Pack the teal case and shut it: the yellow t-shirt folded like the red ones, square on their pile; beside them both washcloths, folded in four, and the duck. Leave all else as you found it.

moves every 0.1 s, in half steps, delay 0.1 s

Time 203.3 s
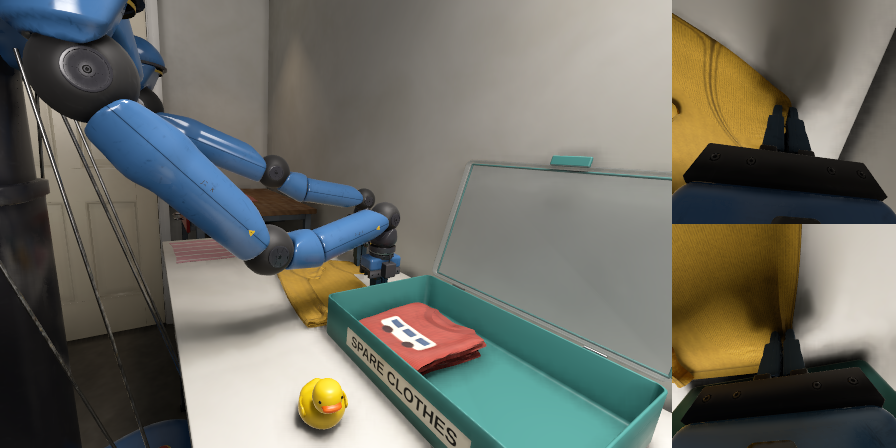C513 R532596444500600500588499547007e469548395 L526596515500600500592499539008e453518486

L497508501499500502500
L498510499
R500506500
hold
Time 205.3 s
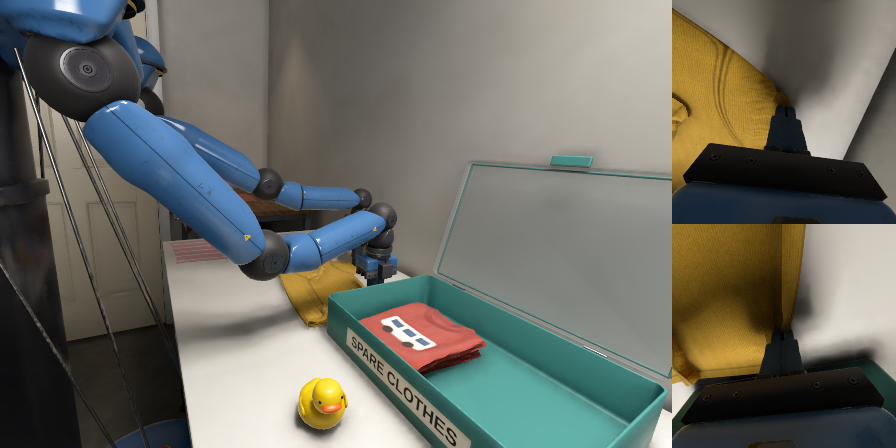C513 R530596442500600501588499547005e467550394 L523596514501600500592499539002e450527485

L496510499
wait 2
R498508499497500501490 L494504498
R498506499 L493496497
R496502499 L493484497
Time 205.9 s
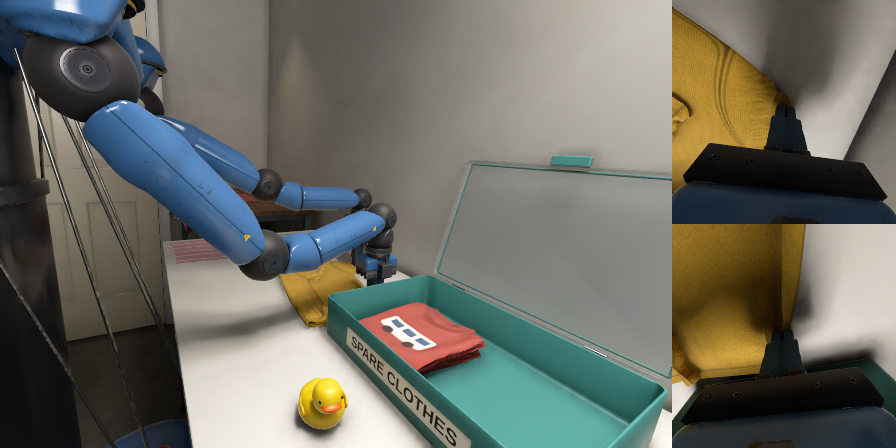C513 R530596442500600500588500547005e467550394 L523596514500600500592500539002e449527485

R494496498 L493474497
R494492498 L487466495501500496500
R494486498 L483460493503500493500
R493484497 L478456491504500491500
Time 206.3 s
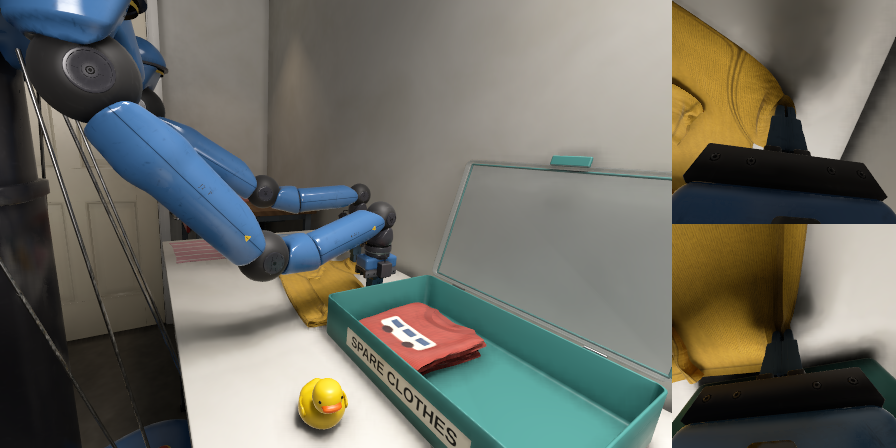C513 R529596442500600500588500547003e467550394 L521591513501600500592499539002e446533483

R493484497501500498500 L476454490504500491500
R493484497502500494500 L473456487505500487500
R491486496504500491500 L469460485508500486500
R489488496506500491500 L465464486509500484500
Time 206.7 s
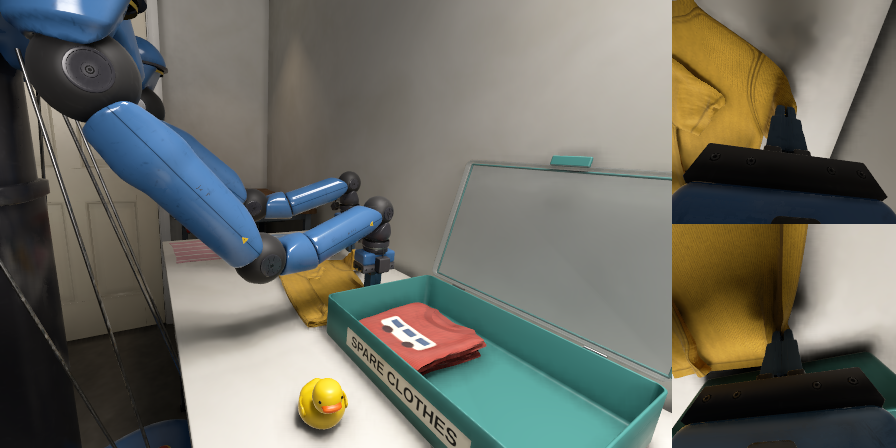C513 R528592441502600501588498547003e465552393 L516581511510599504592489539002e438543480

R489488496506500490500 L463466485507500483500
R490488494507500488500 L461470484507500481500
R490490494508500486500 L462472482508500480500
R489492496509500484500 L460478482508500480500
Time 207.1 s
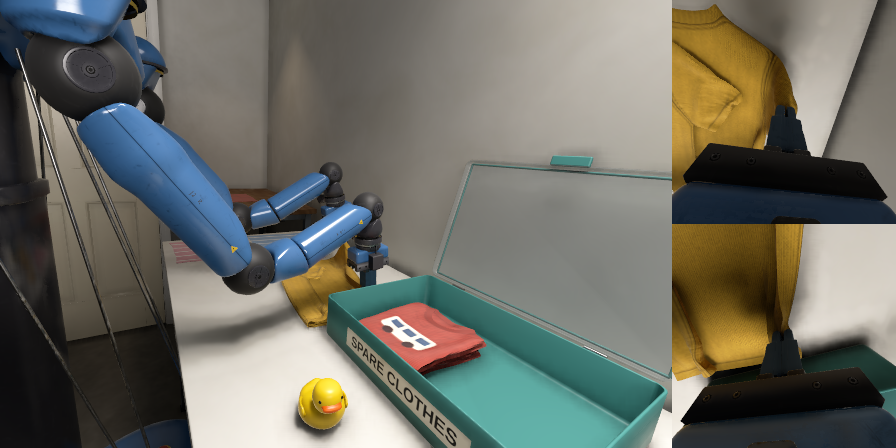C513 R525589440510599505588488547003e460556390 L508573508523597510589475538002e428553476

R487492495509500482500 L458482481508500480500
R487494495509500482500 L455488482508500480500
R487496495510500480500 L455492482510500480500
R487498495510500480500 L458496481510500480500
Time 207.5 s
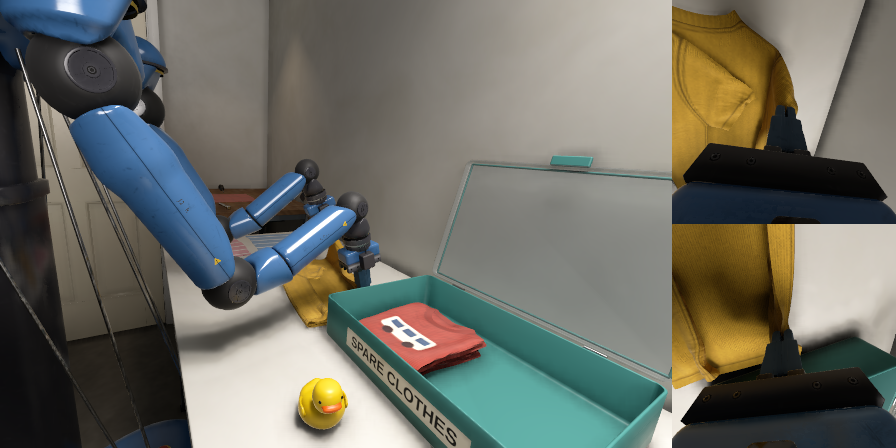C513 R523588439523597512585474545003e453562385 L498569504539591516584458536002e415562471

R487498495510500480500 L458502481508500480500
R490500494510500480500 L458506481507500481500
R489502496510500480500 L459510484507500481500
R489504496510500480500 L459516484507500483500
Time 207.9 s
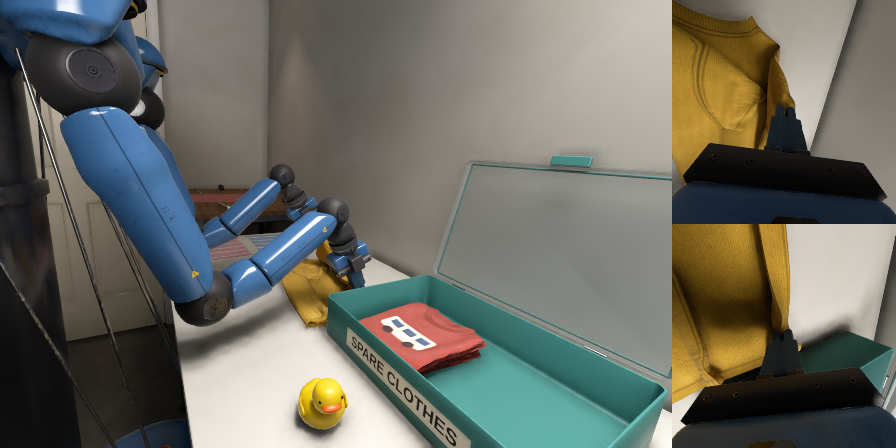C513 R520587438537591519580458543003e444567378 L489569500552583522576444532002e399569464

R489504496509500482500 L462520482506500485500
R489506496509500482500 L464524483505500487500
R491506496509500482500 L465528486504500489500
R491508496509500484500 L467532487504500491500
